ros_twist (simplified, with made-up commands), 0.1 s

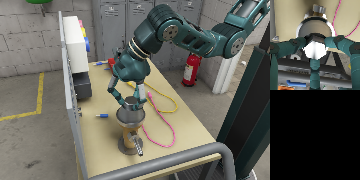R 609 37 206, 0 0 -100, -93 37 0, 37, tips 0 -27 152, 24 14 152, -23 13 151. Camera 781 454 583, -32 -73 -60, -92 39 3

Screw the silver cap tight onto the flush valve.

twist: {linear: {x: 0.000, y: 0.000, z: 0.000}, angular: {x: 0.01, y: 0.00, z: -1.97}}
gripper: {position: 0.022}
thumb: {thumb_x: 0.000, thumb_y: 0.000, thumb_z: 0.000}
index: {index_x: 0.000, index_y: 0.000, index_z: 0.000}
middle: {middle_x: 0.000, middle_y: 0.000, middle_z: 0.000}
